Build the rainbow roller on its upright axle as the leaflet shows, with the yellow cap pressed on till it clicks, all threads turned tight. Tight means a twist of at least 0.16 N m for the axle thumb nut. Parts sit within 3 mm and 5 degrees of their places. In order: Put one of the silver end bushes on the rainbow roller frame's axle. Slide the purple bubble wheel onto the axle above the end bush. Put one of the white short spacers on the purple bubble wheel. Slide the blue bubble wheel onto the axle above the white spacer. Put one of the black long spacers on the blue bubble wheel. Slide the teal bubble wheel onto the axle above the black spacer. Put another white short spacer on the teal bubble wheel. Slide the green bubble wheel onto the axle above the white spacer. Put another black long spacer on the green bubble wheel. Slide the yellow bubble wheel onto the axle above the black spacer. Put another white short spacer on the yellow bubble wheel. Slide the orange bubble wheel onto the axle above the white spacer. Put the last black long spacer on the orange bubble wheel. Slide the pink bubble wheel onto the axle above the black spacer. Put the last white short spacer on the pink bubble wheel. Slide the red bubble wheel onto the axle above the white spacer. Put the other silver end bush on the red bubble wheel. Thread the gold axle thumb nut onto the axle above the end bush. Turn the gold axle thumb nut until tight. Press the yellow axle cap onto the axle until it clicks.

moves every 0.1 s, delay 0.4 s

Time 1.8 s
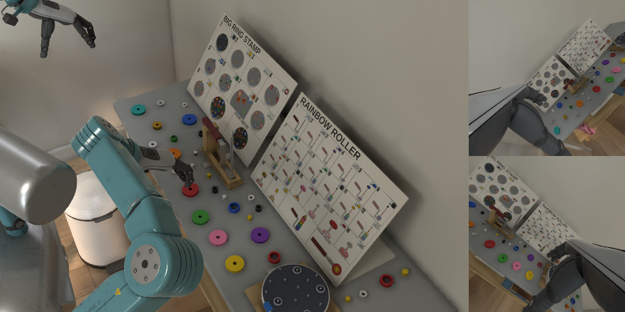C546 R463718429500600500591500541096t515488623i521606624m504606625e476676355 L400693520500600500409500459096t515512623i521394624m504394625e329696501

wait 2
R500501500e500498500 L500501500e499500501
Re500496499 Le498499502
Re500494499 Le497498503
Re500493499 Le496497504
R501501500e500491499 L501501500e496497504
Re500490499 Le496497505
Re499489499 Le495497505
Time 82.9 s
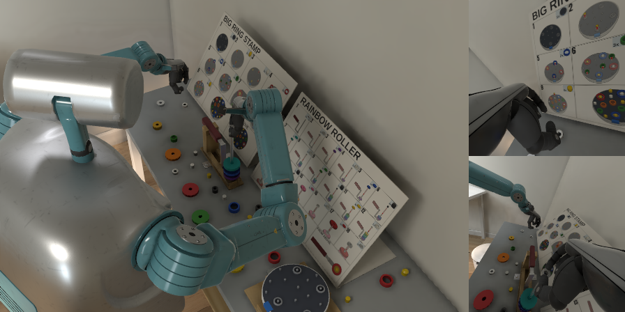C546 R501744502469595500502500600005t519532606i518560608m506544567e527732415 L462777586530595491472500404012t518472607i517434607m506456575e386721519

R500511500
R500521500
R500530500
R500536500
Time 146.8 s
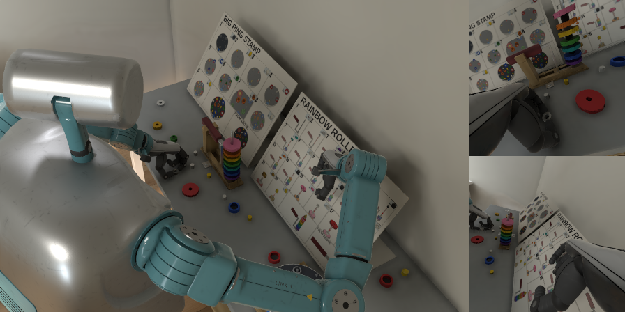C546 R553745456469595504511500599033t516514609i515580609m507544574e548727367 L460797510522595478428501430007t518469606i518438608m506457574e361734506

Lt500498499i500503499
Lt500498500m500500497
Lm500500497
L500498501m500500497
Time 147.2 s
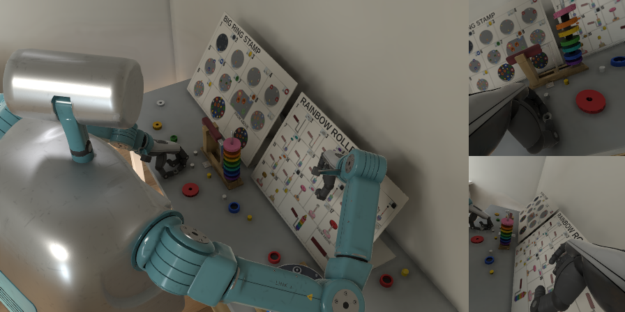C546 R553745456469595504511500599033t516514609i515580609m507544574e548727367 L460797510522595478428501430006t518469606i518439607m506457574e361734506

L500493500m500500497
L501483500m500499498
L503475499t499500499
L511467498e508490510
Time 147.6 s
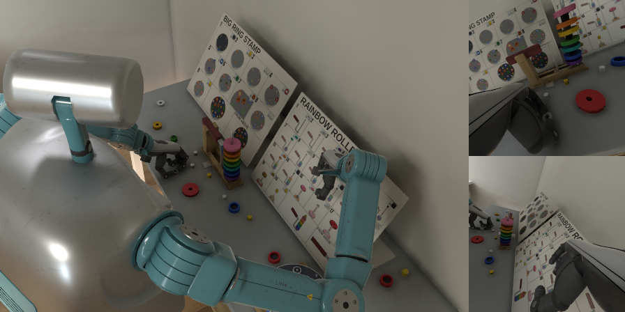C546 R553745456469595504511500599033t516514609i515580609m507544574e548727367 L460797510522595478428501430005t518468606i518439607m507457569e361734506

L520462497m500500501
L526460496t500499500
L529459495
L529459495
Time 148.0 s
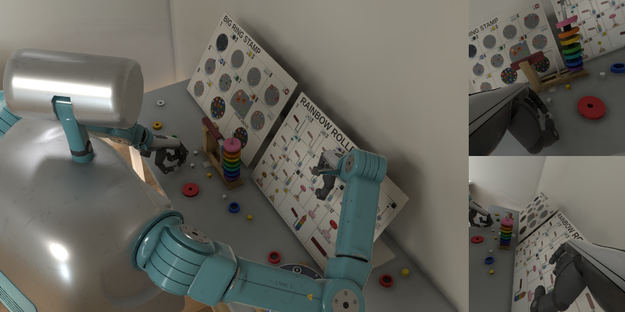C546 R553745456469595504511500599033t516514609i515580609m507544574e548727367 L461790510522595478428501430005t518468606i518439608m507456567e360731507

L529459495
L529459495
L529459495e539489511
L530460494
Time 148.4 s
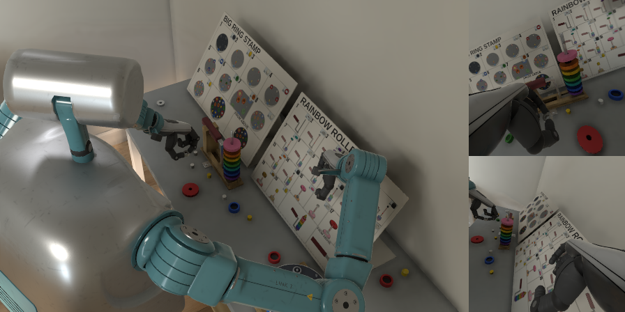C546 R553745456469595504511500599033t516514609i515580609m507544574e548727367 L473771508522595478428501430005t518468606i518440608m507456568e373730513

L532464494
L533474494
L532486494
L525496496
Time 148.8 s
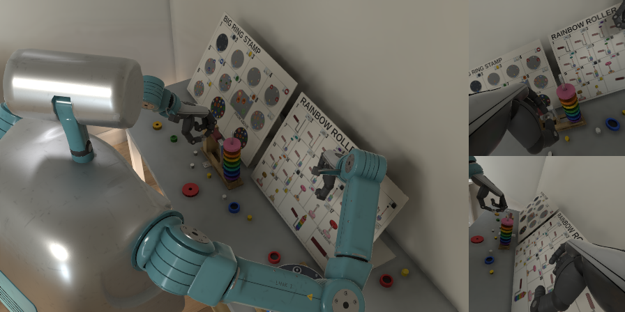C546 R553745456469595504511500599033t516514609i515580609m507544574e548727367 L485753506522595478428500430005t518468606i518440608m507456568e390726517

L516501498500500500500
L508501499
hold
hold
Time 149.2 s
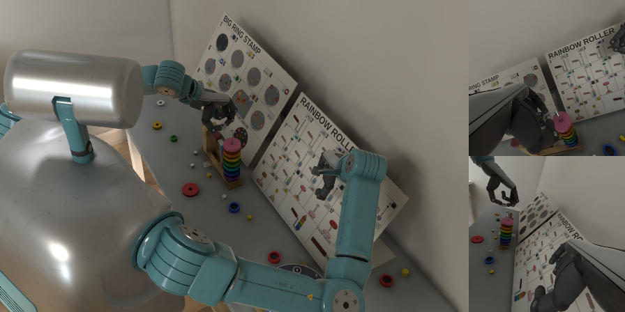C546 R553745456470595504511500599033t516514609i515580609m507544574e548727367 L499744503521595478428500430005t518468606i518440608m507456568e405723516

hold
L500504500
L499507500
L499508500
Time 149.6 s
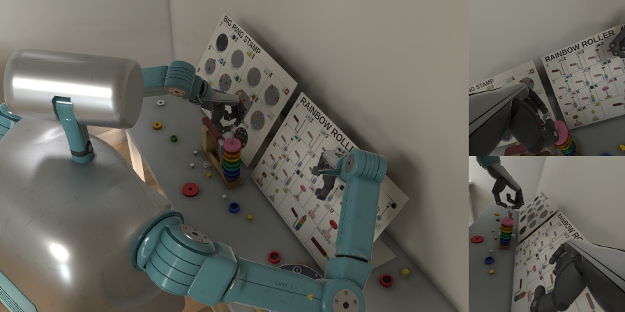C546 R553745456469595504511500599033t516514609i515580609m507544574e548727367 L502744502521595478428500430005t518468606i518440608m507456568e407723516

L500509500
L500516500
L500523500
L500524500
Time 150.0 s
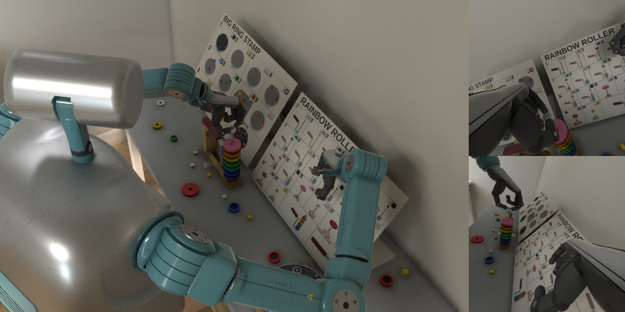C546 R553745457469595504511500599033t516514609i515580609m507544574e548727367 L502746502521595478428500430005t518468606i518440608m507456568e406725515

L500520500i500502499
L500512500i500501500e497502499
L500505500t500501500i500499500
Lt500502500i500499500
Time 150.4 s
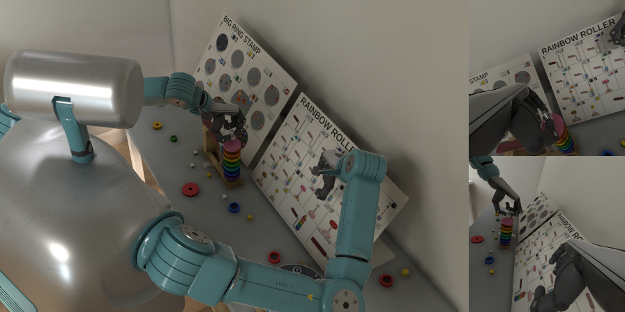C546 R553745457469595504511500599033t516514609i515580609m507544574e548727367 L502755502521595478428500430005t518468606i518440608m507456568e405729514

Lt500503501i500498500
Lt500503501i500497500
Lt499505500i499494500m500500501
Lt499505500m500500504
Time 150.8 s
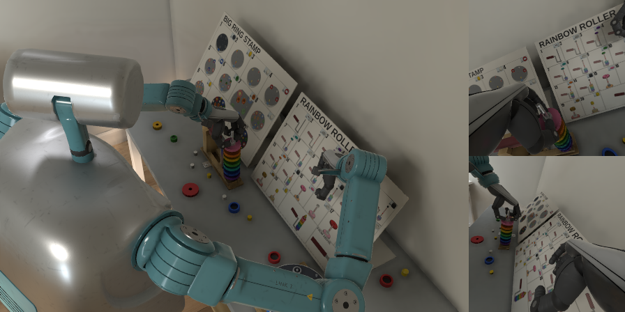C546 R553745456469595504511500599033t516514609i515580609m507544574e548727367 L502758502522595478428500430006t518468606i518439608m507456568e404729513

Lm500500505
Li500499500m500500505
L499500501
L496495504
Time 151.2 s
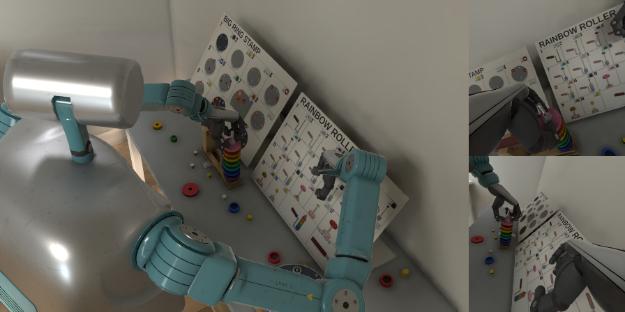C546 R553745456469595504511500599033t516514609i515580609m507544574e548727367 L502758502522595478428500430014t517474606i517434608m507456569e404729513

L491490508t499503500i499497500
L482491513t499508500i499492500
L473498515t499509501i499489500
L469512505
